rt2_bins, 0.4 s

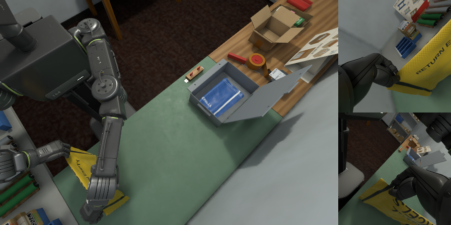R 344 -177 294, 0 -3 -100, 0 100 -3, 0, tips 13 32 104, 18 44 105, 4 44 105, -11 39 102, -23 40 92. L 604 -179 295, 14 -3 -99, 0 100 -3, 0, tips 13 -34 103, 17 -48 104, 3 -46 105, -10 -43 102, -23 -45 92. Base. Camera 691 87 951, -26 23 -94, 67 74 -1

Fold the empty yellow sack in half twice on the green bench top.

0 128 156 110 128 128 128 255 128 128 128 128 128 128 128 128 128 128 128 128 128 128 128 128 157 110 126 128 128 254 128 128 128 128 128 128 128 128 128 128 128 128 128 128 128 128 128 128
